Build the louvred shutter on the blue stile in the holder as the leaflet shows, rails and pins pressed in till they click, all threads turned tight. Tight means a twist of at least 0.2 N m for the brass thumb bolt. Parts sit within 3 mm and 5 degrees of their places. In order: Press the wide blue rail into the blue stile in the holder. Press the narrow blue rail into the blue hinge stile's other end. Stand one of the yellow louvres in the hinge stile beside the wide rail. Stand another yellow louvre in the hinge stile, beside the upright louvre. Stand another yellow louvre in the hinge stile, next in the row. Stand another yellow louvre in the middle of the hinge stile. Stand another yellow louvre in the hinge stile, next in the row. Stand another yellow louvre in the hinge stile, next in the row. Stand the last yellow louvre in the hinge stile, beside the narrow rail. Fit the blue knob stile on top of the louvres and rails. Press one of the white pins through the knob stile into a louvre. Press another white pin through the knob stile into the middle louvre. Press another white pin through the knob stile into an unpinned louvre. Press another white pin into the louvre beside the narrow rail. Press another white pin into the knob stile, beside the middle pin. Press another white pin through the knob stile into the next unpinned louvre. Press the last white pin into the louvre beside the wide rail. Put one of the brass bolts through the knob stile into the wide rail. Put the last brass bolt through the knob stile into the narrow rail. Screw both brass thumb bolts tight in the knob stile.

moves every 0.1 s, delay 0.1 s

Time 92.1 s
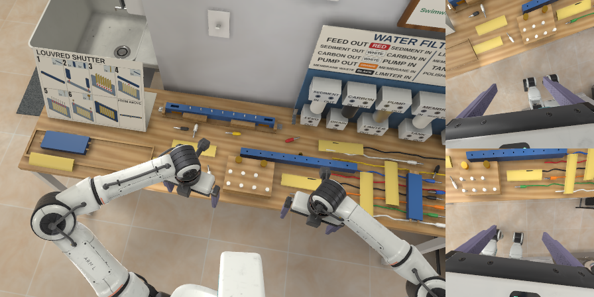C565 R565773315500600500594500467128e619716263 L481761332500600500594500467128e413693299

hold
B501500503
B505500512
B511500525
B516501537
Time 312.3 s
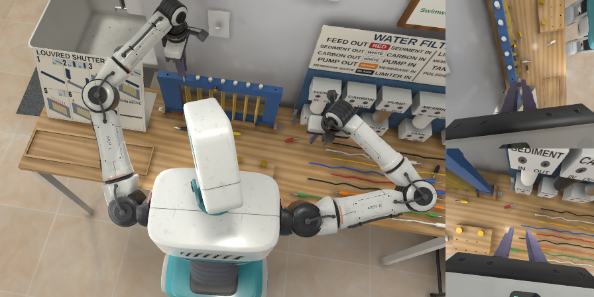C565 R585785390502599516599500485034e634738327 L468752440500600500484500401012e424709385

L502504511
hold
L500500501
hold
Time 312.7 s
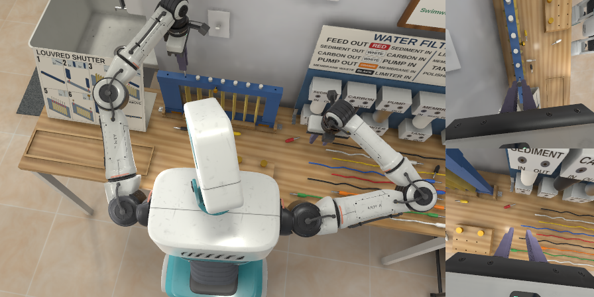C565 R585785390502599516599500485034e634738327 L469753444500600501485501401012e427710386

hold
hold
hold
L501501499
L501502498
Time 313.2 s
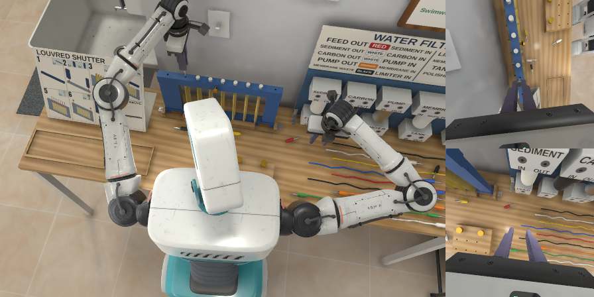C565 R585785390502599516599500485034e634738327 L469753444500600501485501401012e427710387

L501502498
L500503499
L500504500
L500505500
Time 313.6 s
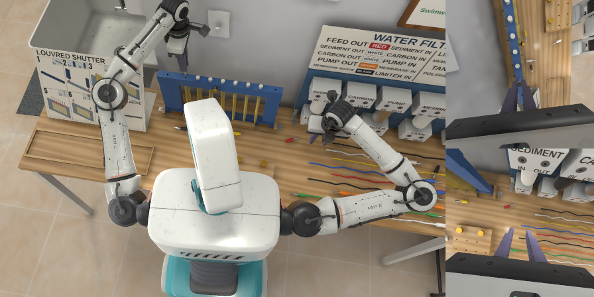C565 R585785390502599516599500485034e634738327 L469754444500600501485501401012e426710387

L500504500
L500504500
L500503500
hold
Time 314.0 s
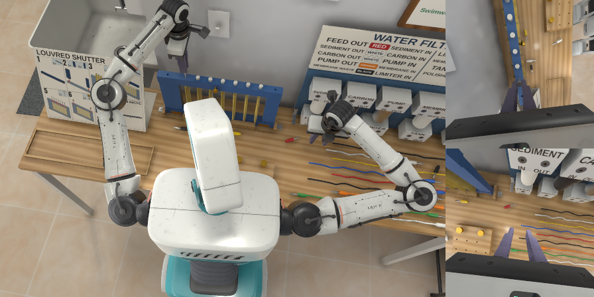C565 R585785390502599516599500485034e634738327 L469756444500600501485501401012e425711387

hold
L500505500
L500511500
L500515500
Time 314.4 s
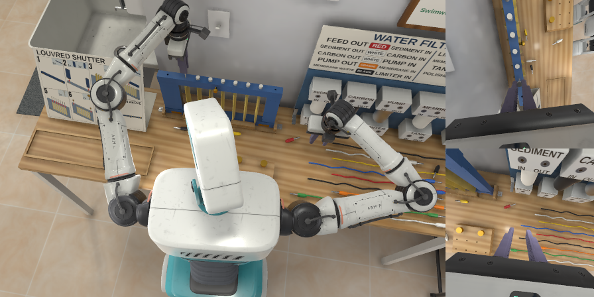C565 R585785390502599516599500485034e634738327 L469759444500600501485501401012e424712387

L500516500
L500516500
L500514500
L500512500e498502501
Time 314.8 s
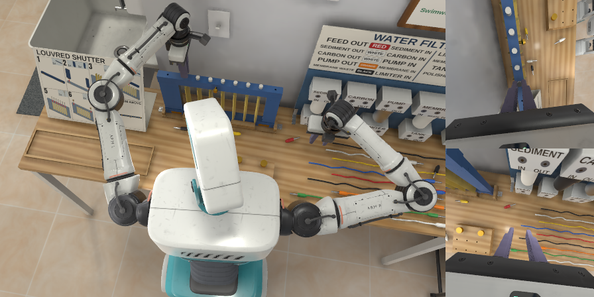C565 R585785390502599516599500485034e634738327 L469765444500600501485501401012e421715388

L500510500
L501508499
L501511499
L501513500
